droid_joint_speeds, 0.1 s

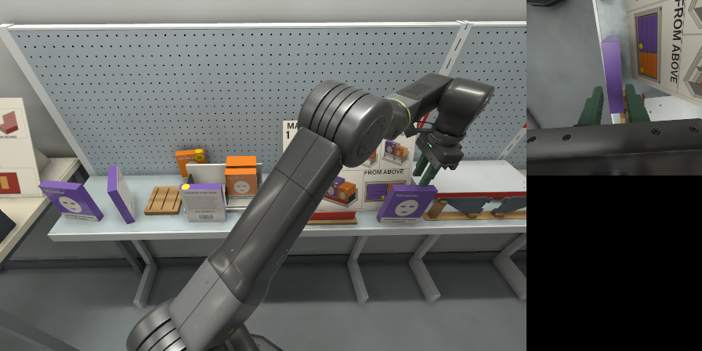R joints 86 56 34 0 90 -139, 46 -693 191, 0 0 -100, 80 -60 0, 29. Torso joints 385. Base. Head -36 42. Camera -103 -53 653, 60 -43 -67, -59 -81 0

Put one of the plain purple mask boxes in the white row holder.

[-0.01, 0.01, 0.09, 0.00, -0.10, 0.01, 0.58, 0.000, 0.000, 0.000, 0.00, 0.00, 0.00]
